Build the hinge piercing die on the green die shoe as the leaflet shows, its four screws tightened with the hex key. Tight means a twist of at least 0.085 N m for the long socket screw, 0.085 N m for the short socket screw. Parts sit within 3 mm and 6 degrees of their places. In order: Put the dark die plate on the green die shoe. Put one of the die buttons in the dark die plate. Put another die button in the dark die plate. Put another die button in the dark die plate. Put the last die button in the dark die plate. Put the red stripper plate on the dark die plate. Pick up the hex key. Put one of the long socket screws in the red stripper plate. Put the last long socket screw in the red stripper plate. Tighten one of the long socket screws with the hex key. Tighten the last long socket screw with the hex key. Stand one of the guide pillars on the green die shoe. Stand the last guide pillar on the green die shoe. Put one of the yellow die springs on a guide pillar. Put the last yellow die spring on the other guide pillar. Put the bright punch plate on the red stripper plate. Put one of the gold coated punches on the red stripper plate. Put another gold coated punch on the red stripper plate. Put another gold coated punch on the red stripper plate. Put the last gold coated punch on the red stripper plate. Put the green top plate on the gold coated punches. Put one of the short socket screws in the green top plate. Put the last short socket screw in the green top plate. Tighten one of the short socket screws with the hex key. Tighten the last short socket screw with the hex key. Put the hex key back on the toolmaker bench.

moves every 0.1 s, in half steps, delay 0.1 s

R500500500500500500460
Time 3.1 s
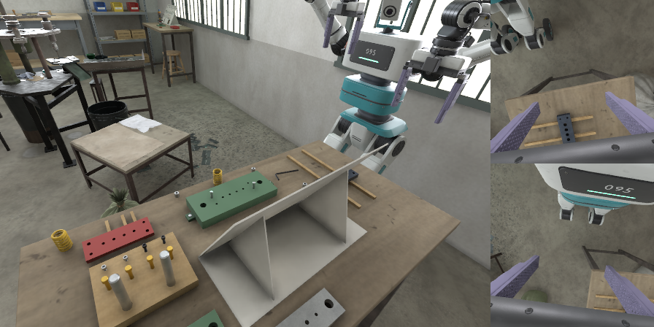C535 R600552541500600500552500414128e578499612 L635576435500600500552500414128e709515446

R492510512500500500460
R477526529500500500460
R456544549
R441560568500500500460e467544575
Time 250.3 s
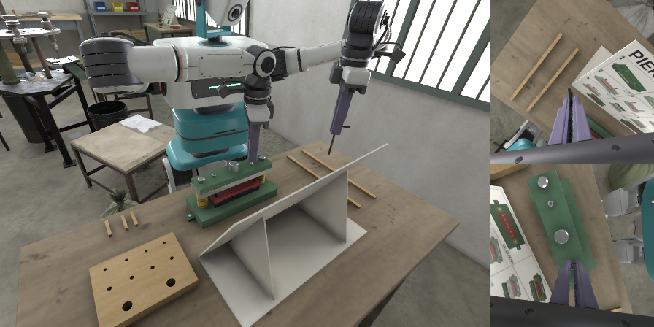C535 R507602402499600500489500599008e443530364 L562579403500600500486500401004e599532465

hold
R500508500
R500516500
R500518500
R500516500500508500500
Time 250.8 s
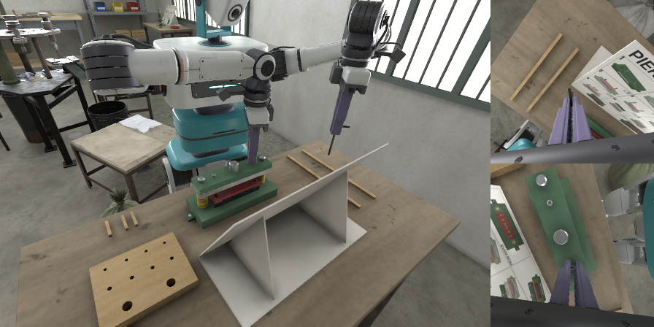C535 R507604402499600500489500599008e443531364 L562579403500600500486500401004e599532465

R500510500500550500500e499488504
R500502500500594500500e498476509
R500502500500614500500
R500502500500616500500e496470513
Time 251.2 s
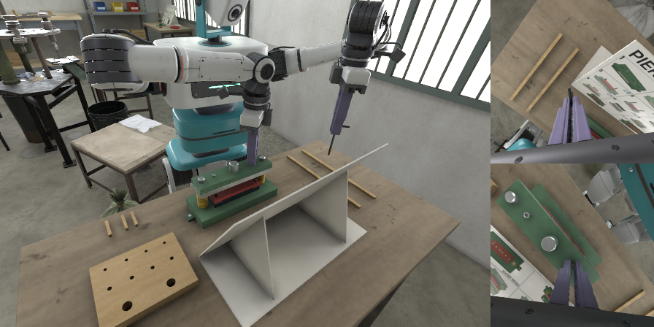C535 R507606402500600501536500593008e443529364 L562579403500600500486500401004e599532465

R500502500500616500500
R500502500500618500500
R500502500500618500500e499466516
R500502500500616500500
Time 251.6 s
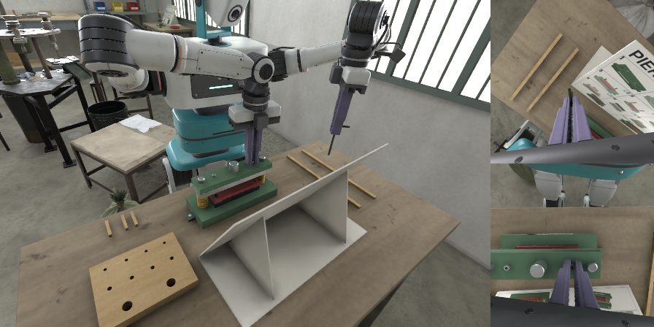C535 R507606402500600501595500531008e442523367 L562579403500600500486500401004e599532465

R500502500500616500500
R500502500500616500500e502464524
R500502500500618500500
R500502500500618500500
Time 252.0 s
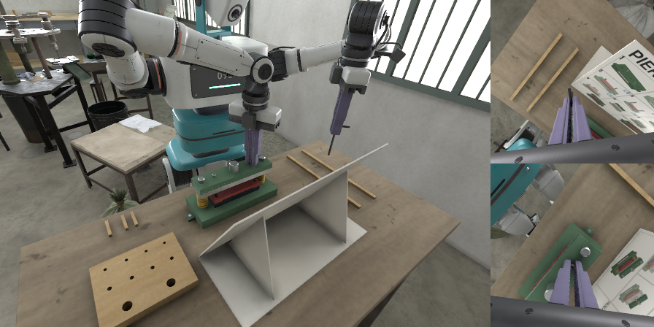C535 R507606402501600500585500447008e442515371 L562579403500600500486500401004e599532465

R500502500500616500500e506460533
R500502500500616500500
R500502500500616500500
R500502500500616500500e510460545
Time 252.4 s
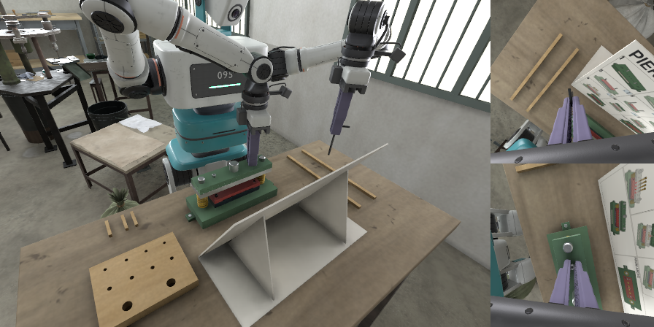C535 R507606402501600500512500401008e443507378 L562579403500600500486500401004e599532465

R500502500500618500500
R500502500500618500500
R500502500500616500500
R500502500500616502500
